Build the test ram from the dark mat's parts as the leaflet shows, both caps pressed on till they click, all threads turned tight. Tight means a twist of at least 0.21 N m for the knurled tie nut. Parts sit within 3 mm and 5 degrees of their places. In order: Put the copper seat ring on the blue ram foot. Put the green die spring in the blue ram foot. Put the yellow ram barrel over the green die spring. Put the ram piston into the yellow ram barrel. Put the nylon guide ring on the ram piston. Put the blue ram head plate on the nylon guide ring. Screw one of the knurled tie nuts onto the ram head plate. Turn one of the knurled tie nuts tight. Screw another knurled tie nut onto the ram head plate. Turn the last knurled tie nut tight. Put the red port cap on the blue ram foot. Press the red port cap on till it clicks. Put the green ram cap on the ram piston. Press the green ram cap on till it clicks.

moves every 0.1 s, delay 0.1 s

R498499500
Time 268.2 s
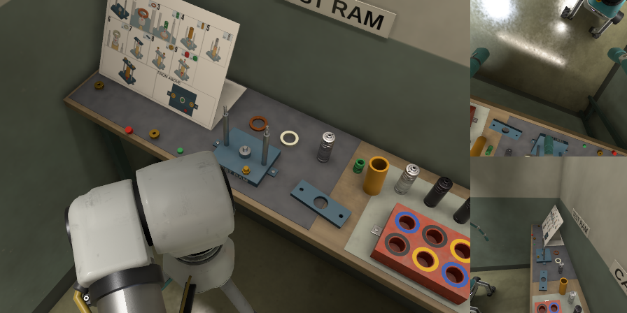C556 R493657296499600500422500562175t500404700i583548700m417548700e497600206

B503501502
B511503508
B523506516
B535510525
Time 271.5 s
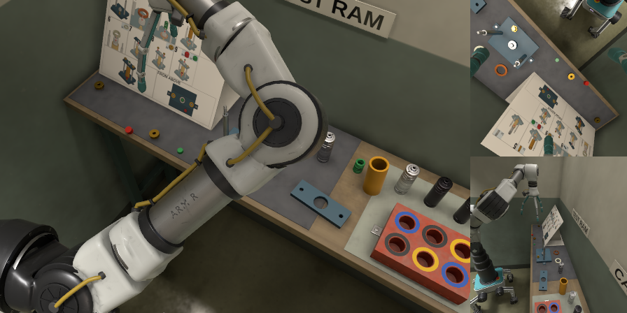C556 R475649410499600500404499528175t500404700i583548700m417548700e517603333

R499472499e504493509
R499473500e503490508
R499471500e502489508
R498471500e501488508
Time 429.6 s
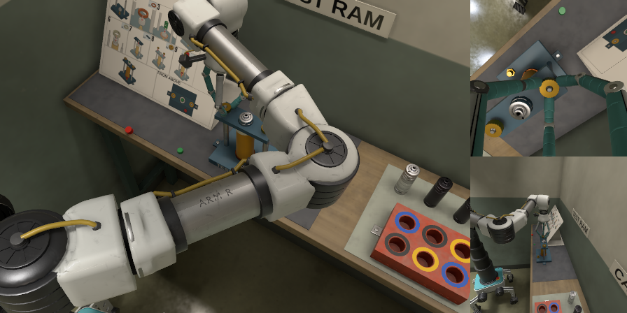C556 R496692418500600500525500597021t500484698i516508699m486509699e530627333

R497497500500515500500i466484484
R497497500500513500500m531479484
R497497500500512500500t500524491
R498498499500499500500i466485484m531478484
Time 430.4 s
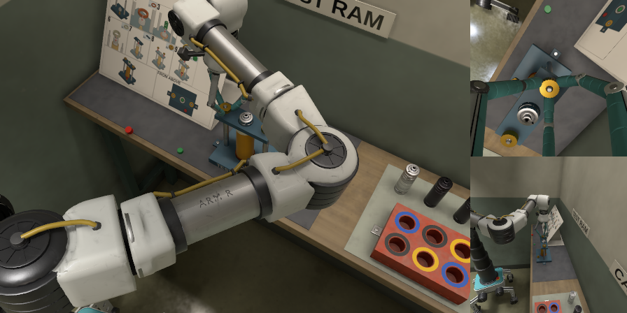C556 R496692417500600500545501589021t500484698i515509699m486509699e530628333

R498498500500504500500
R498498500500508500500
R497498500500511500500t500523492m531479484
R497498500500512499500
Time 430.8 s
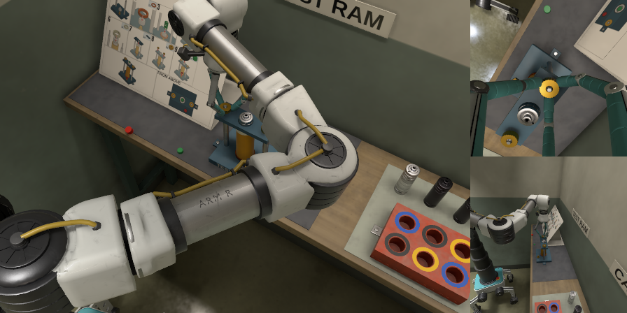C556 R496692418500600499547501588021t500484698i515509699m486509699e530628333

R497498500501512499500
R497498500501512500500
R497498500501513500500t500522492i467486485m530479485
R497498500500513500500
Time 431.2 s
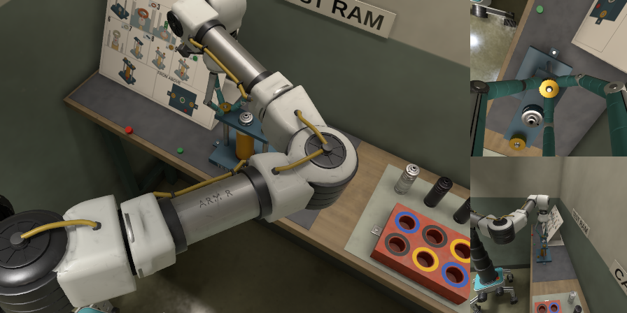C556 R496692418500600500559500581021t500484698i515509699m486509699e530628333

R497498501500513500500
R497498501500513500500
R497498500500513500500
R497498500500512500500i467487485m529477485
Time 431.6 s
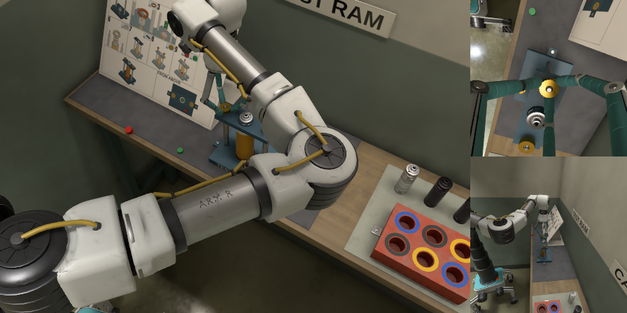C556 R496692418500600500569500572021t500484698i516508699m486509699e530628333

R497498501500510500500
R497498501501507500500i465489485m527476485
R497498500501506500500
R497498500501505500500
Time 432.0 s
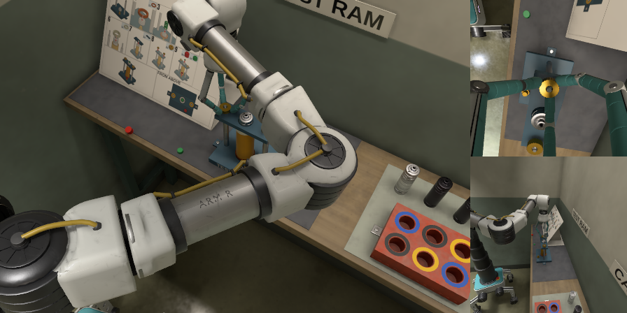C556 R496692418500600500577500564021t500484698i516508699m486510699e530628334

R497498500500505500500m528475484
R498498501500505500500
R497498501500505500500i464490484m527474484
R497498501500505500500
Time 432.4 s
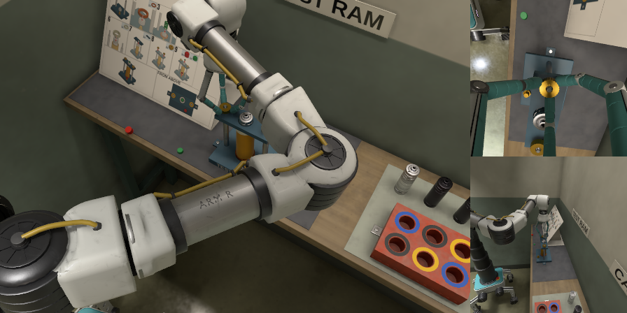C556 R496692418501600500580500560021t500484698i516508699m486510699e530629333

R497498500500505500500
R498498500500505500500
R498498500501505500500i464490484m527473484
R498499499500499500500
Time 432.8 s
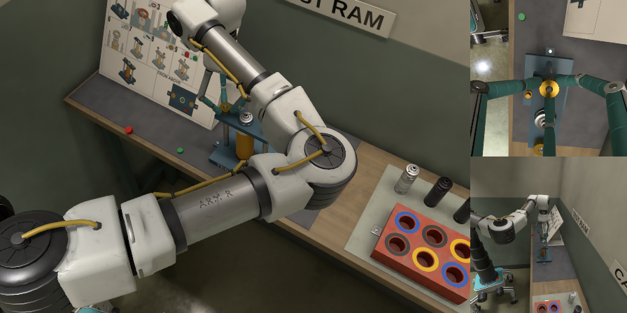C556 R496692418501600499583500556021t500484698i516508698m486510699e530629334

hold
Ri463491484m527472484
hold
hold
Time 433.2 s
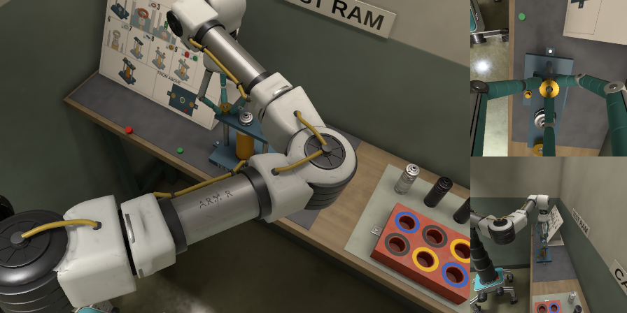C556 R496692418501600499582500557021t500484698i515509698m486509699e530629334

R498498499500502500500t500515495i476492491m519483491
R498498499500503500500t500503499i494498498m504496498
Rt500499500i501500500m499500500
Rt500498500i501501500m499500500
Rt500498500i501501500m498500500
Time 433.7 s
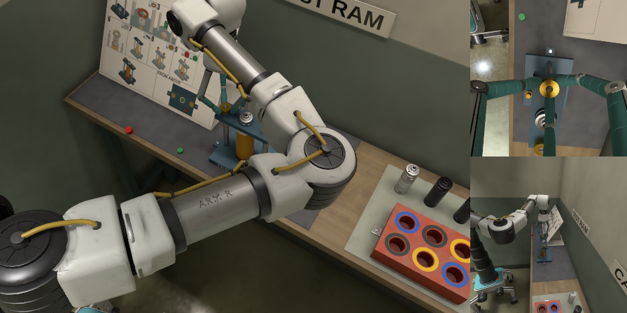C556 R496692418501600499583500556024t500483698i517509699m485511699e530629334

Rt500498500i501502500m498500500
Rt500493500i505504500m493502500
Rt500493501m493502500
Rm495502500
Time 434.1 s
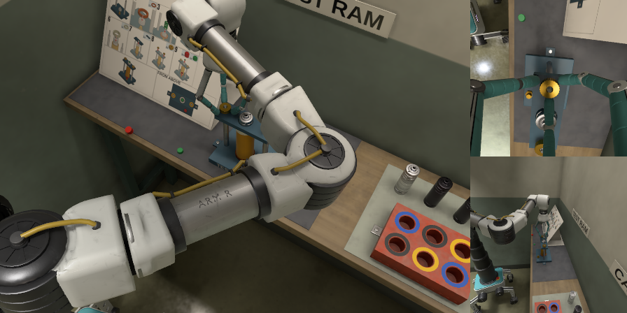C556 R496692418500600499583500555034t500477698i521512699m480512699e530629334

Rt500498501
R498493500t500499500i501501500
R496483500500499499500t500499500
R488477502500495498500
R476478504499489496500
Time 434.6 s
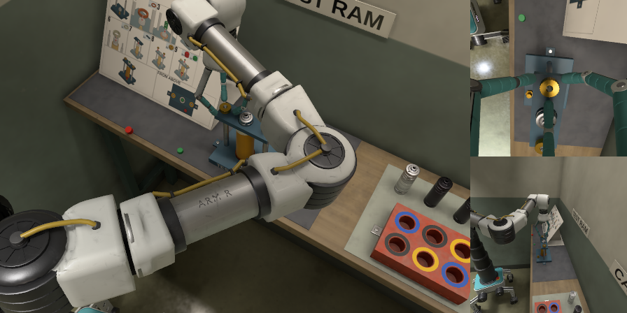C556 R496690418501600499583500555041t500473699i523514699m476514699e530628334

R464487506498483494500
R457498508498480492500
R455509508498479492500t500504500i497498500m504498500
R455515508499479492500e481504530
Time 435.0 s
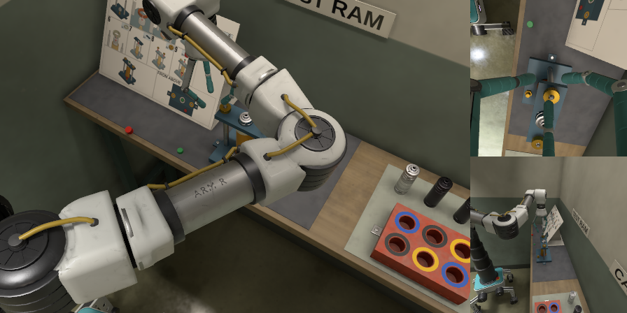C556 R487685419506600499573496568042t500473699i524514699m476514699e526626341

R455519507500479492500
R455521507500479492500t500506498i492495498m508495497
R455522507501479492500t500500501i499499500m500499500
R455522507501479492500t500499501m499501501
